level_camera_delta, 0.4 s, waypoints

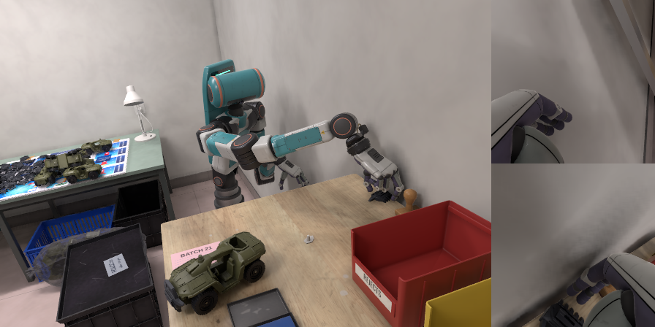R 330 503 823, 5 100 5, 67 0 -74, 59, tips 15 11 122, 24 85 123, 6 84 123, -9 31 77, -18 32 68. L 125 744 1324, 0 100 0, -88 0 48, 93, tips 15 10 122, 21 -103 119, 4 -105 123, -13 -106 119, -28 -102 98. Camera 1403, -5 41 91, 99 12 0

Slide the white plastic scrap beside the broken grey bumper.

R459460480500501500505t500497500i500501500m500503500r500501501l500501502 L500500500500500500500
